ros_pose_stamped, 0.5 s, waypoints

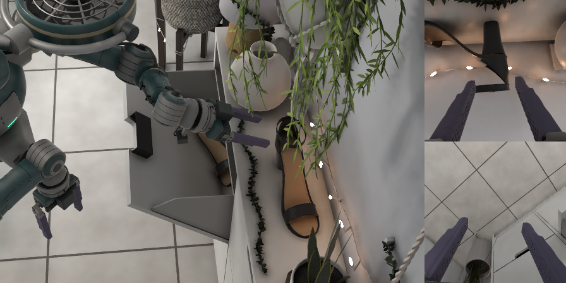R 292 -8 919, 0 0 -100, 0 100 0, 80. L 521 381 1044, 55 67 -50, -77 63 -1, 58. Camera 973 -413 2197, -35 49 -80, 78 63 4
right_pose: {position: {x: 0.2921, y: -0.0085, z: 0.9192}, orientation: {x: 0.002, y: -1.000, z: 0.000, w: 0.000}}
right_gripper: {position: 0.0800}
left_pose: {position: {x: 0.5208, y: 0.3808, z: 1.0437}, orientation: {x: -0.373, y: 0.783, z: 0.212, w: 0.451}}
left_gripper: {position: 0.0580}

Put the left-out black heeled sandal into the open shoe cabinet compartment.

right_pose: {position: {x: 0.2921, y: -0.0086, z: 0.8693}, orientation: {x: 0.001, y: -1.000, z: 0.000, w: 0.000}}
left_pose: {position: {x: 0.5208, y: 0.3809, z: 0.9939}, orientation: {x: -0.370, y: 0.784, z: 0.211, w: 0.451}}
